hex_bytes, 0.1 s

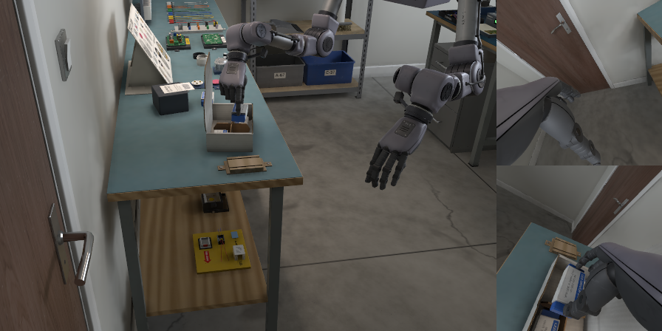R -29 651 1488, 2 100 0, -21 0 -98, 47, tips 14 4 125, 24 88 126, 5 45 63, -12 43 56, -28 40 51. L 338 625 1038, 0 100 0, 77 0 63, 96, tips 15 12 123, 26 -105 124, 5 -106 125, -16 -106 122, -40 -102 103. Base. Camera 771, 0 51 86, 100 0 0

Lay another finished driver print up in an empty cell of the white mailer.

80B83D8648017F07A7AA6800800800800800800800800800800800800800800800800800800800800800000800800800800800800800800800800800800800800800800800800
